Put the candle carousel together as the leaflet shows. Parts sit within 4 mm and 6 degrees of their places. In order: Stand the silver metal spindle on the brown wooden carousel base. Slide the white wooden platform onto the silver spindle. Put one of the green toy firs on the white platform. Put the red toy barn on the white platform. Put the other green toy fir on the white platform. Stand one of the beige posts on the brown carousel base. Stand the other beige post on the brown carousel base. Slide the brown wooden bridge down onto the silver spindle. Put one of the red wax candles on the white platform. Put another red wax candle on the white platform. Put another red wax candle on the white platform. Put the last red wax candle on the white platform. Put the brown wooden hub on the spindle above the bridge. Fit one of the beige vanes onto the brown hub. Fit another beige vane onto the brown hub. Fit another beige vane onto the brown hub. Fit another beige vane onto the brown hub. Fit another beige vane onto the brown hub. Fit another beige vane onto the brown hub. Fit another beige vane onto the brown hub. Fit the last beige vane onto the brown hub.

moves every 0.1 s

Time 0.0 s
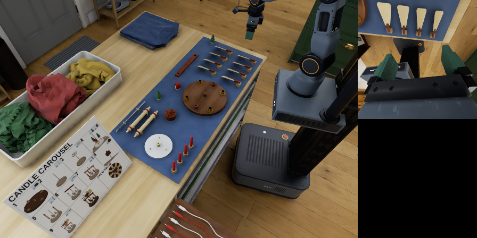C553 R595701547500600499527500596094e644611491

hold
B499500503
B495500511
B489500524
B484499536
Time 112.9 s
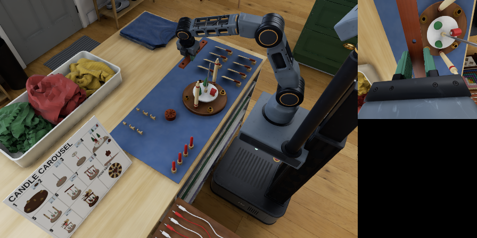C553 R514699497516595525584500446027e584635458

R503470473
R501478481
R500489491
hold
hold
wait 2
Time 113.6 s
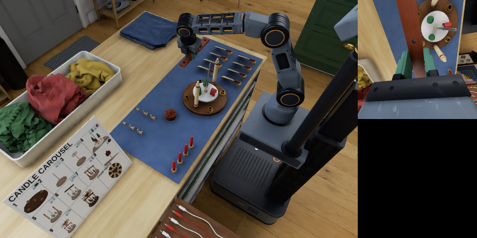C553 R515691490517595525584499446027e587633454

R511500493
R522500486
R534499478
R541500473
R544499472
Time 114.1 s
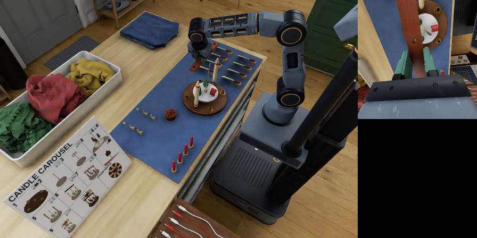C553 R526691482516595525584500446027e601626449

R542499473
R534500478
R523500485
R512500492
hold
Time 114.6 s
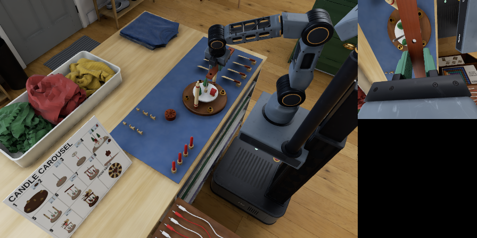C553 R544691471516595525584500446027e617623445

hold
hold
R492501505
R485503510
R480505514500501501500
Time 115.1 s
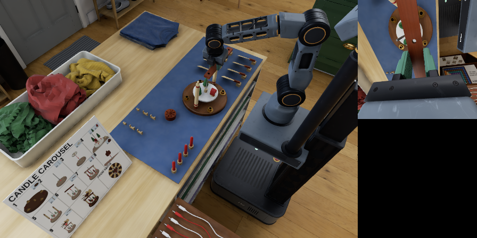C553 R541692473517595524584499446027e613624446

R480505514
R483506512
R487508508
R493509504
R498508502
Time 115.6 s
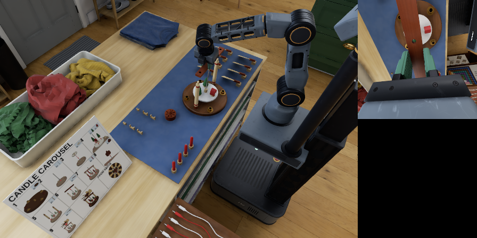C553 R533695478516596524584500445027e604625448

R501507501
R501506500
hold
hold
hold
hold
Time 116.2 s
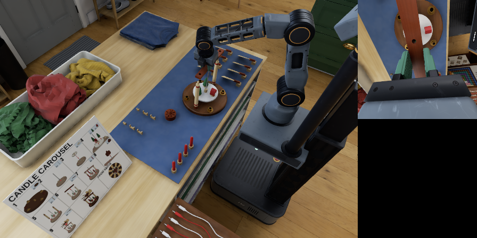C553 R533698478516596524584500445027e604626448

R499505500
R499510500
R498513501
R497513502
R498512502
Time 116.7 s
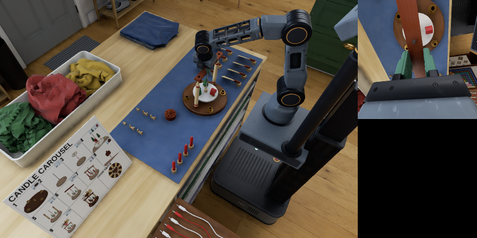C553 R532703479516596524584500445027e601626449

R498511501
R499509500
R500508500
R500507500
R500506500
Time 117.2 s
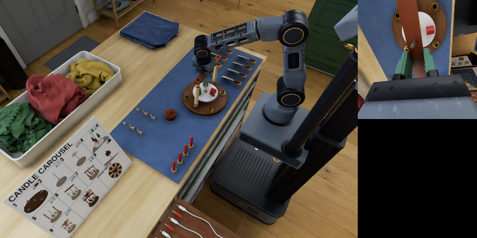C553 R532708479516596524584500445027e599627450

hold
hold
hold
R500503500
R500506500
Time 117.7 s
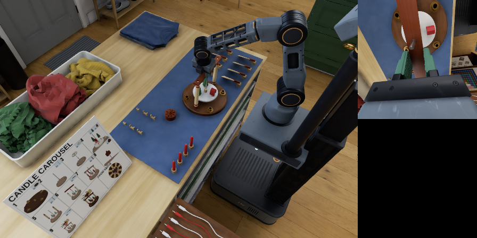C553 R532710479516596524584500445027e599627450

R500506500
R500505500
R500503500
hold
R500500500
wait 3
R500500500500500500513
hold
hold
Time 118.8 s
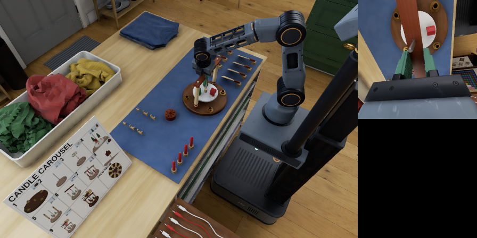C553 R532712479516596525584500445027e598627450

hold
hold
hold
hold
hold
R498490497
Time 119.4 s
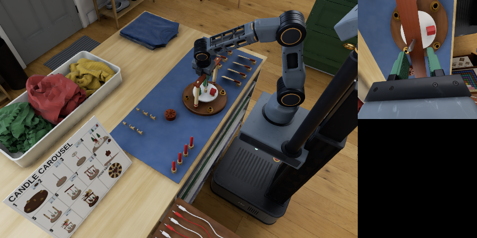C553 R532712479516596525584500445040e598627450

R496481493
R495481482499499500500
R492486470499498499500
R490496460499498499500
R489506453499499499500
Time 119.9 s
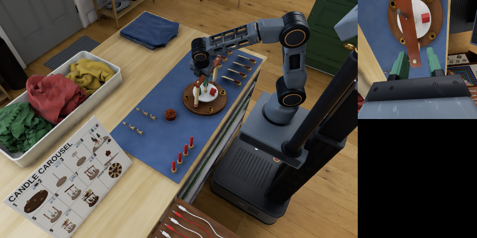C553 R528705466516596524585499447040e599627447

R490513451498499499500
R490516451
R490519451499501500500
R490520452499502501500
R490522453
